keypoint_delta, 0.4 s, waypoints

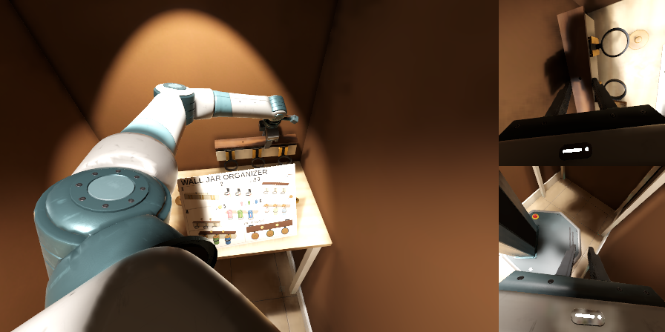R 218 950 -123, -24 81 54, 85 -10 52, 30. L 76 638 779, -5 90 43, 11 43 -90, 51. Base. Head 48 46. Camera 1651, 0 72 69, 100 0 0

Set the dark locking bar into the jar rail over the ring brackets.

R500500500 L500505508500497493502513479
